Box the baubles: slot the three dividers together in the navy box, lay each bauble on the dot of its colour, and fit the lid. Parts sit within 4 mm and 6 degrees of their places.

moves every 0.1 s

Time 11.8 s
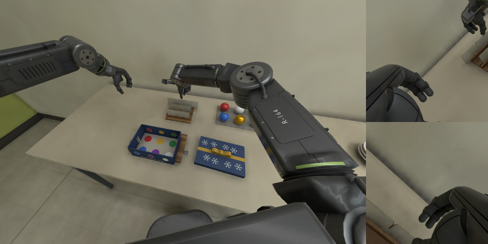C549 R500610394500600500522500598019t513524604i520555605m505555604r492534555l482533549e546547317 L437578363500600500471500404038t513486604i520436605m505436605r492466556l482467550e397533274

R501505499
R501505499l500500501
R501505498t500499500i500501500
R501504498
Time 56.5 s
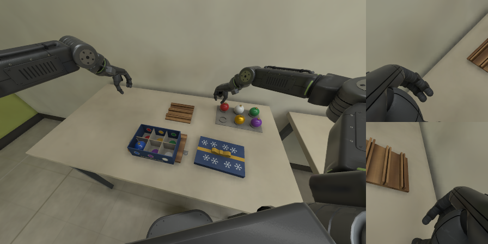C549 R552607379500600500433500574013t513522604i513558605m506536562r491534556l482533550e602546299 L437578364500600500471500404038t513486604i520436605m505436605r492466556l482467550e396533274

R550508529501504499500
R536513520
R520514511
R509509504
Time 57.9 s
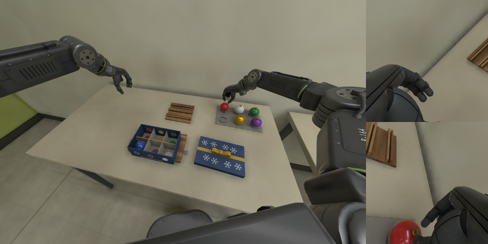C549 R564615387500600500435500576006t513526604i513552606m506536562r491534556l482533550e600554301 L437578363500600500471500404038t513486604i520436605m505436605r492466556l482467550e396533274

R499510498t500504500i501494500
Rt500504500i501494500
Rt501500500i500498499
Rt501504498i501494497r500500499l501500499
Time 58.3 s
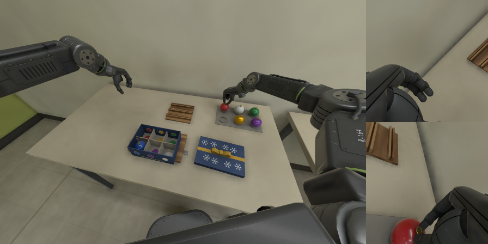C549 R564617387500600500435499576002t512528605i513549606m506536562r491534556l482533550e600555301 L437578364500600500471500404038t513486604i520436605m505436605r492466556l482467550e397533274

Rt501507498i501491497m500500497r500500497l501500498
R500499499
R500489498i501492497l501500498
R499476498t501507498i502491497m500500497r500500498l500500498e500487499
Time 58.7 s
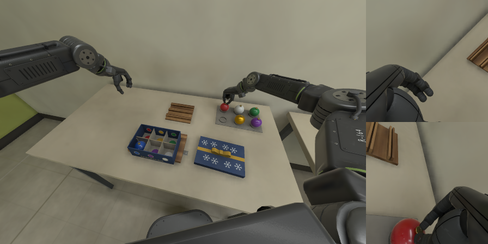C549 R564617387500600500435500576000t513529604i513547605m506536559r492534553l483533548e600554301 L437578364500600500471500404038t513486604i520436605m505436605r492466556l482467550e396533274

R495458496i501494498r500500498e502479498
R489448493t500505499i500496499r500500498l500501498e502473497
R474453486i500496499m500501499r500501498
R459466479r500501499
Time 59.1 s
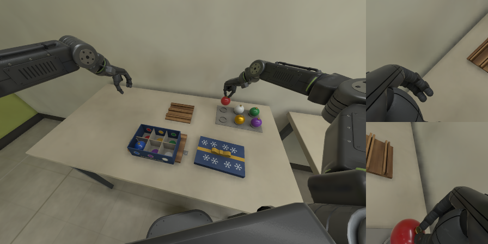C549 R561602385500600500435500576001t512529604i513548606m506537557r492534551l482534545e601546299 L437578363500600500471500404038t513486604i520436605m505436605r492466556l482467550e396533274

R447482473i501495498
R442491471t501506498i501493498
R440497469t501507498i501493498e489485506
R439499469t501508498i501492498m500500499r500501499e484484509
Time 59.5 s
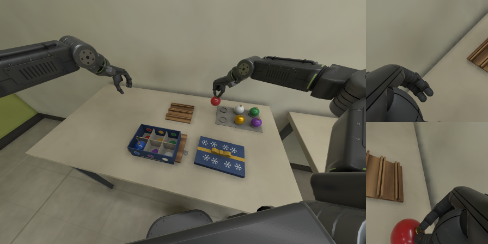C549 R543598376500600500435500576001t512529604i513547606m506537556r492534550l482534545e601541299 L437578364500600500471500404038t513486604i520436605m505436605r492466556l482467550e396533274

R439500469l500501499e480483511
R439500469m500500499r500501498e476484513
R439500468m500500499e473485514
R439499469e469486515
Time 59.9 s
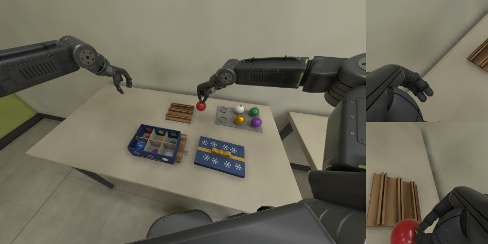C549 R522598366500600500435500576000t512529605i513547606m506537555r492536549l482535544e594535303 L437578364500600500471500404038t513486604i520436605m505436605r492466556l482467550e397533274

R439500469e466486515
R439500469
R440500468
R440500469
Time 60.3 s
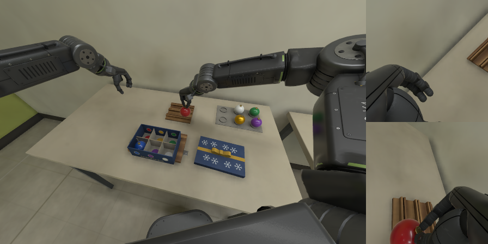C549 R502598356500600500435500576000t512529605i513547606m506537555r492536548l482535544e582530308 L437578363500600500471500404038t513486604i520436605m505436605r492466556l482467550e397533274

R440500469e454494514
R440500469e450494512
R440500469e448496510
R440500469e447497507
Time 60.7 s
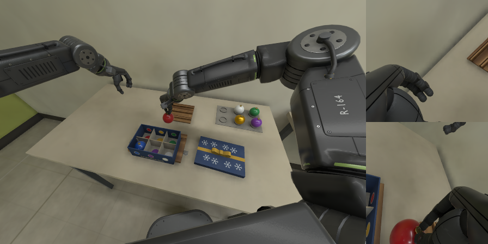C549 R481598346500600500435500576000t512529605i513547606m506537555r492536548l482535544e566528312 L437578363500600500471500404038t513486604i520436605m505436605r492466556l482467550e397533274

R441500470e446500505
R444500471t502507498i501493498e448501502
R453500475t502505498i501495498r500500501
R465499481m500500501l500499501
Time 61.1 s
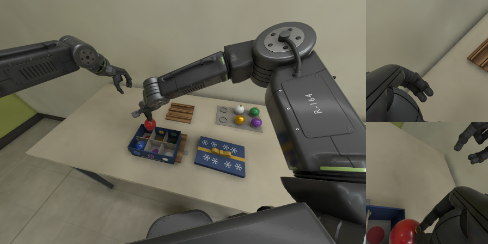C549 R462599337501600500435500576001t513529605i513547606m506537555r492536549l482535544e548528313 L437578363500600500471500404038t513486604i520436605m505436605r492466556l482467550e397533274

R480499488m500500502
R491499494r500499501
hold
hold
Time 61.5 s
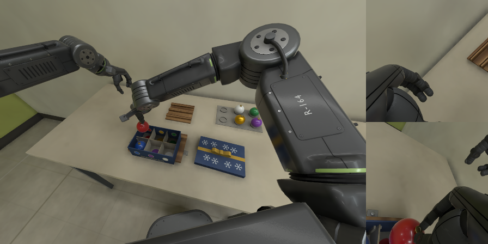C549 R457598334500600500435500576001t513529604i514547606m506537557r492535550l482534545e543528312 L437578363500600500471500404038t513486604i520436605m505436605r492466556l482467550e397533274

hold
R501506501
R501514502
R501524502
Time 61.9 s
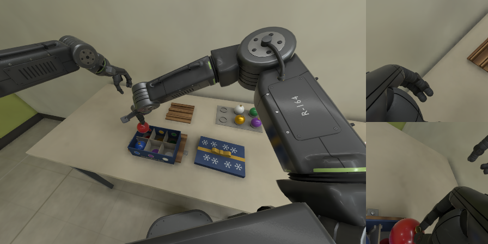C549 R457601335500600500435500576001t513529604i514547606m506537557r492534550l482534545e543529313 L437578364500600500471500404038t513486604i520436605m505436605r492466556l482467550e397533274

R501531501
R501535500
R501534499e497530507
R501527499e499528506
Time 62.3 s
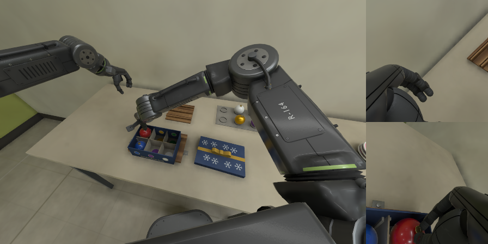C549 R457613335500600500435500576001t513529604i514547606m506537557r492534550l482534545e542537315 L437578363500600500471500404038t513486604i520436605m505436605r492466556l482467550e397533274

R501520499e499521504
R501512499t500505499r500500501l501500501
R501507499
hold
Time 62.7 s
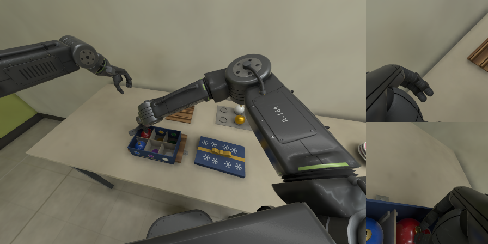C549 R457617335500600500435500576001t513529604i514547606m506537557r492534551l482534546e542542316 L437578363500600500471500404038t513486604i520436605m505436605r492466556l482467550e397533274

hold
hold
Rt500503499i500498499
Rt501500500i500499500
Rt500499500i500501500
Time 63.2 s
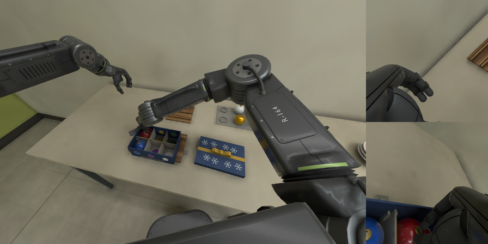C549 R457617335500600500435500576002t513528604i513548606m506537557r492535551l482534546e542542316 L437578363500600500471500404038t513486604i520436605m505436605r492466556l482467550e397533274

Rt500498500i500501500
Rt500498500i500502500
Rt500497500i500503500
Rt500493500i499509500m500500502r500500502l500500501
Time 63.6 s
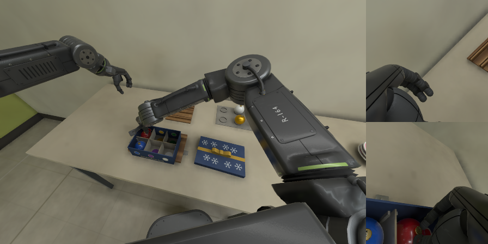C549 R457617335500600500435500576005t513526605i513550606m506537557r492535551l482534546e542542316 L437578363500600500471500404038t513486604i520436605m505436605r492466556l482467550e397533274

Rt500495500l500499502
Rl500499503
Rm500500502r500500502
hold
Rm499500502l500500501
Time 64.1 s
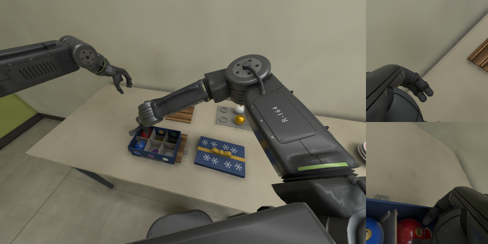C549 R457617335500600500435500576014t512521604i513558606m506537560r492534554l482533549e542542316 L437578363500600500471500404038t513486604i520436605m505436605r492466556l482467550e397533274

R501498499r500499501
R501494499m500500501
R502486500m500500501
R505475500
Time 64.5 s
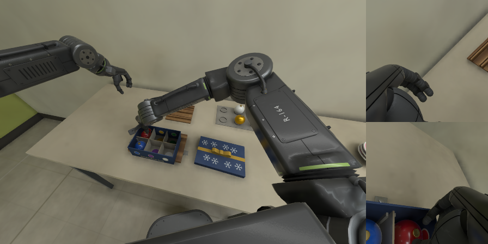C549 R457615335500600500435500576014t512521605i513558606m505537561r492534555l482533550e542542316 L437578363500600500471500404038t513486604i520436605m505436605r492466556l482467550e397533274

R518472503500501500500
R538476507500502500500m500499501e536480498
R556484511500504500500
R567492513500504500500
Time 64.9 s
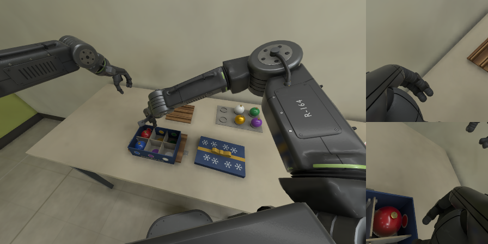C549 R469607338500600501437499578014t512521605i513558606m505536562r492534555l482533550e552535315 L437578363501600500471500404038t513486604i520436605m505436605r492466556l482467550e397533274

R571497513500504500500
R572499513499504500500e563497488
R572500513499505500500e561498484
R572499514500505499500e559499480
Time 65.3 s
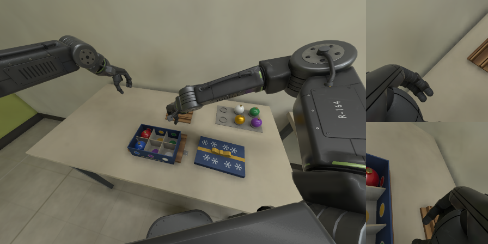C549 R493607343499600500441499581014t512521605i513558606m505536562r492534555l482533550e574534312 L437578363500600500471500404038t513486604i520436605m505436605r492466556l482467550e397533274

R572500514500505499500e559502476
R572500514500504499500
R572500513499504500500e557513469
R572499513500504500500e553519467
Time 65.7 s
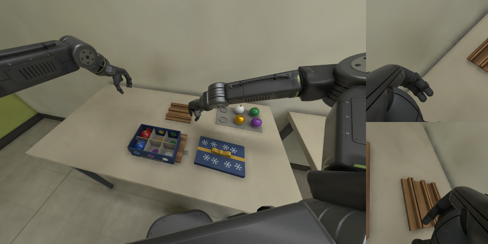C549 R517607348499600500445499584014t512521605i513558606m505536562r492534555l482533550e594536303 L437578364500600500471500404038t513486604i520436605m505436605r492466556l482467550e397533274

R572500513500505500500e551523464
R571500513500505499500e545521463
R571500514500505499500e537516464
R571499514500504499500
